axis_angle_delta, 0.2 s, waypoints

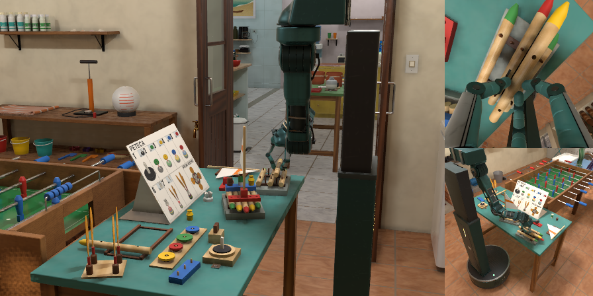R 201 -415 91, 9 -3 -100, -99 -11 -9, 20, tips 0 -25 153, 13 7 150, -13 7 150. Base. Camera -168 1637 668, 28 -93 -23, -96 -29 -1

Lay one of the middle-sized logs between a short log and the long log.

position: 0.0 0.0 -0.4; rotation: -0.17 -0.35 -0.92 0.6; gripper: 0.5; thumb: 0.0 1.4 -0.6; index: -0.7 -0.4 -0.4; middle: 1.0 -0.5 -0.5
base: 0.0 0.0 0.0
